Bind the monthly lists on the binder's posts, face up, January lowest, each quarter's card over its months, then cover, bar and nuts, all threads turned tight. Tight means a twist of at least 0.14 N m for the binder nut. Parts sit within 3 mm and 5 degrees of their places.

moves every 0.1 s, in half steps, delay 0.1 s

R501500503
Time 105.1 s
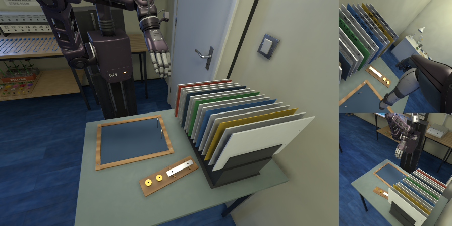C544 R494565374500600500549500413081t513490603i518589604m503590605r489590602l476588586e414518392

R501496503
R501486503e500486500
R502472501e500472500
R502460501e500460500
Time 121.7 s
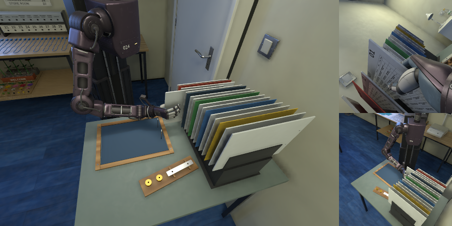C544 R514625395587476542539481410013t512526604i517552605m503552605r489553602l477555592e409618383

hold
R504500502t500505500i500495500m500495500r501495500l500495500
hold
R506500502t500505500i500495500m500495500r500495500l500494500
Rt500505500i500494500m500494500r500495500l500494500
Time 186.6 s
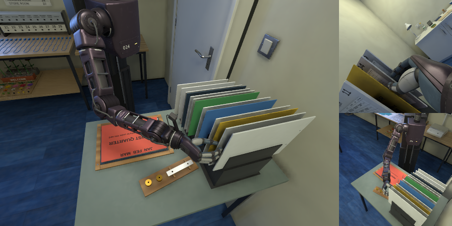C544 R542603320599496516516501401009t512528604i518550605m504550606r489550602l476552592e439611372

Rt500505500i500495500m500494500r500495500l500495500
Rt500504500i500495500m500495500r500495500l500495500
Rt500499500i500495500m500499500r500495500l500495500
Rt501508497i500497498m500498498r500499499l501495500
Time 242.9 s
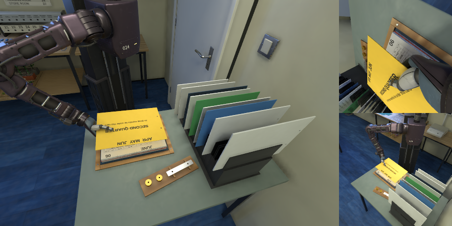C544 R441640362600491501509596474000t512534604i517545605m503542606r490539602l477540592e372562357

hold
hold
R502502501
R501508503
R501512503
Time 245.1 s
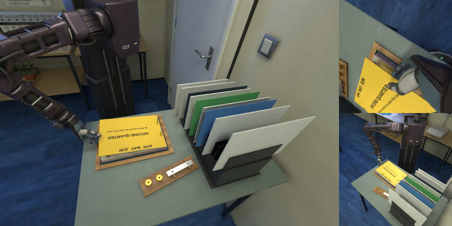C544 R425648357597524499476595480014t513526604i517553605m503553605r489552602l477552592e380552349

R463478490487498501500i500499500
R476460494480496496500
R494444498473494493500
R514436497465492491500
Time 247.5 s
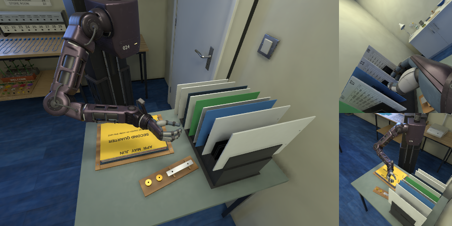C544 R516612346599496515515504401013t513526604i518552605m503553605r490553602l477554592e402602362

R528506512
hold
hold
hold
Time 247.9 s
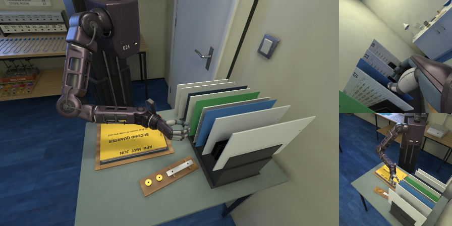C544 R522613348599496516516500401013t513526604i518552605m503553605r490553602l477554592e410606364

hold
hold
hold
hold
R523500508
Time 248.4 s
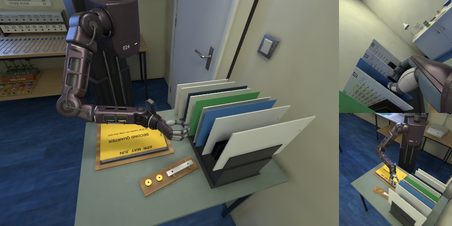C544 R522613348599497516516501401013t513526604i518552605m503553605r490553602l477554592e410606364

R546500515
R558500521
R555500519
R536500513
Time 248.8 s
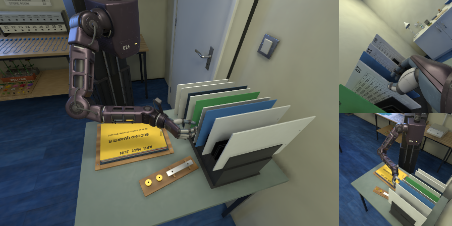C544 R530613351599496516516501401013t513526604i518552605m503553605r490553602l477554592e417608365

hold
hold
hold
hold
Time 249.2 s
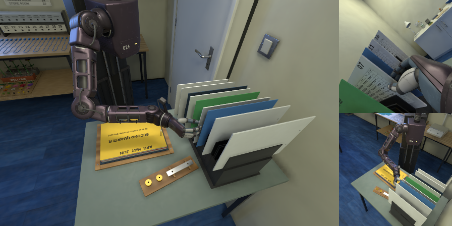C544 R533613352599496516516501401013t513526604i518552605m503553605r490553602l477554592e421609366

Rt500505500i500496500m500496500r500496500l500495500
R502498501
R504498502t500505500i500496500m500496500r500496500l500495500
Rt500505500i500495500m500495500r500495500l500495500
Rt500504500l500495500
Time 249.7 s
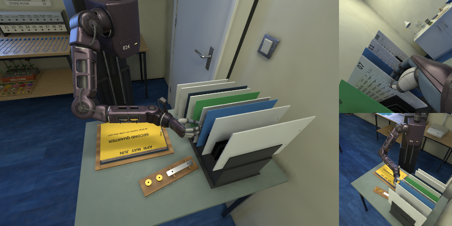C544 R534613352599497516516501401005t513531604i518549605m503549605r490549602l477550592e421609366

R499500502t500499500i500495500m500495500r500495500l500495500
R497500501t500504499i500497500m501499500r500499500l500496500
R493500501t501513495i500495497m501498498r500498499
R470500494t502522491i499493496m501498498r500498499
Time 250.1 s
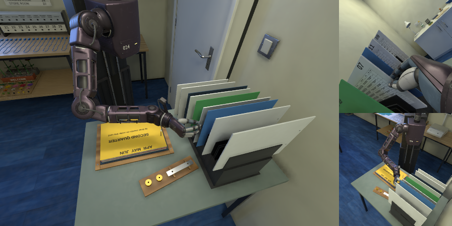C544 R533613352599496516516501401002t513530605i518545606m503545606r489545603l476544592e421609366

R445500485t502523490i499491495m500496497
R430498481t502520491i499490496m500495498r501496499
R427498482r501496498
R430498481r501495498
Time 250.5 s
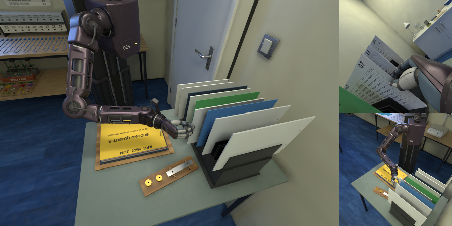C544 R524613349599497516516501401000t513534604i517546605m503546605r489546603l476543592e412607365

R435498483i499489495
R458500491
R484500497
hold
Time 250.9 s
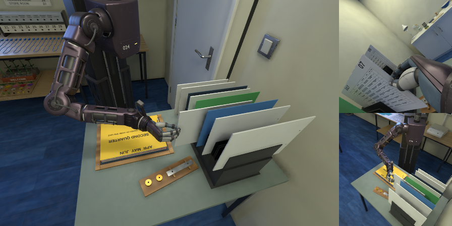C544 R511613346599497516516501401000t513534604i517545605m503546605r489546603l476543592e401603363

hold
hold
Rt501510497i500495498m500497499r500498499
R499500502t499500500i500499500m500499500r500499500
R497500501t500498500i500502500m500502500r500502500l500502500
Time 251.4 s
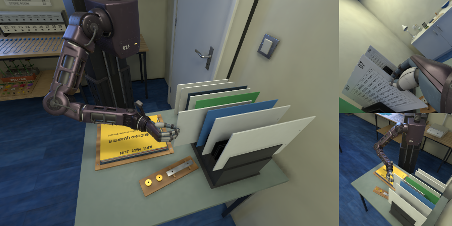C544 R511613346599497516516500401000t512534604i517546605m503546605r489546603l476543592e400603363

R500498500499500497500t500496500i500504500m500505500r500504500l500505500
R520498504494492489500t500495500i500506500m500506500r500507499l500511500
R542500509490482483500t500495500l500509500
R555504515489476480500r500503500
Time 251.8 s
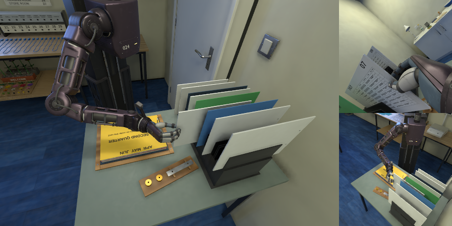C544 R513613346598492520520497402009t512529605i517550605m503551605r489551602l476550592e401604364

R557504514488476477500l500503500
R556504516489476476500
R552502516490476478500
R534500513493484486500
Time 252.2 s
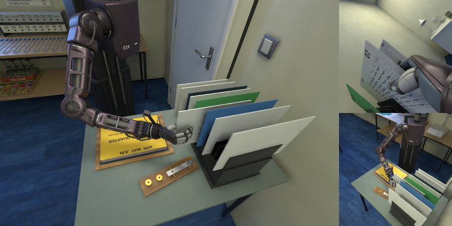C544 R524613349590479537534485407013t512527604i517552605m503552606r489553602l476554592e414606363

Ri501500500
R501498503500498500500
hold
hold
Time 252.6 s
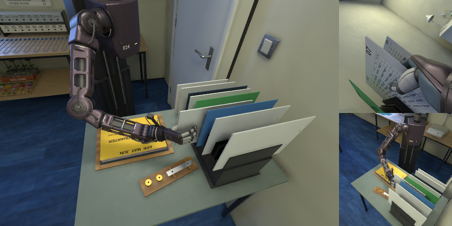C544 R527613350587476542539482410013t512526604i518552605m503552606r489553602l476554592e421605361

hold
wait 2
R498498504
hold
hold
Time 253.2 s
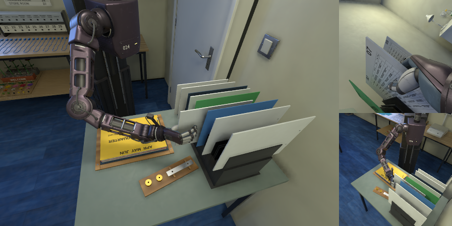C544 R527613350587476542539482410013t512526605i518552605m503552606r489553602l476554592e421605361

R501498503
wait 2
Rt500505500i500495500m500495500r500495500l501495500
R503498503m500494500r500494500l501494500
R505498504t500505500i500495500m500494500r500494500l500494500
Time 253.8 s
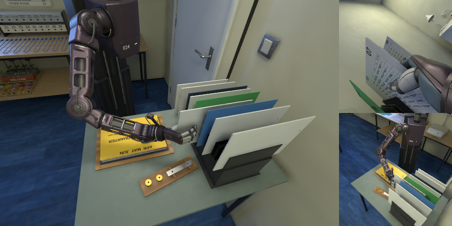C544 R527613350587476542539482410009t512528605i518550606m503550606r489550603l477552592e420605361

R506500502t500505500i500494500m500494500r500494500l500494500
R504500502t500501500i500497500m500498500r500494500l500494500
R503500503t501505498i499497498m500499499
R505500504t501511496i499494497m500498498
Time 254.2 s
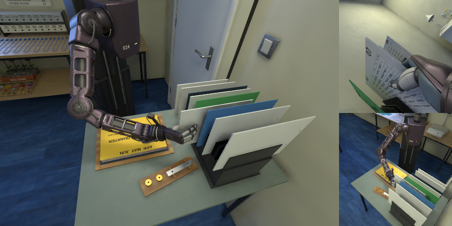C544 R528613350588476542539482410002t512531605i518547606m503545606r489543603l477545592e421605362

R499498502t501514494i499493496m501497497r501497499
R470486494t501512495
R434476482t501513495i499492497m500496498r501496498l500499500
R408478475
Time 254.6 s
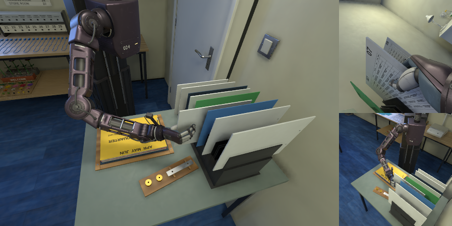C544 R525611349588477542539482410000t513533604i518547605m504545604r489542603l477543592e419605361

R396484472r500497499
R392492473m501497499
R391496470
R389498469
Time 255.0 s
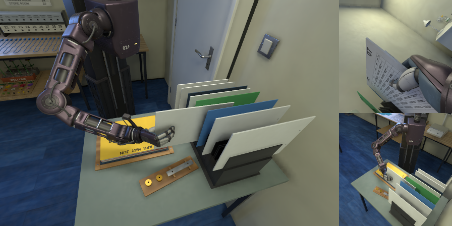C544 R503609343588477542538482410000t512533604i517546605m503545605r489542603l477542592e402596357

R391498470
R394498474
R400500479504500500500
R414502491514500502500
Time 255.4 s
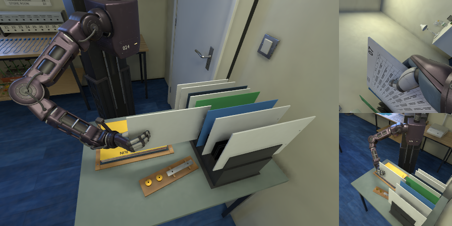C544 R481609337588477542539482410000t513533604i517547605m504544605r489540602l477542592e388584354

R432506505523500503500m500499500
R450510520530502506500
R461510529535502509500
R466510533539502510500
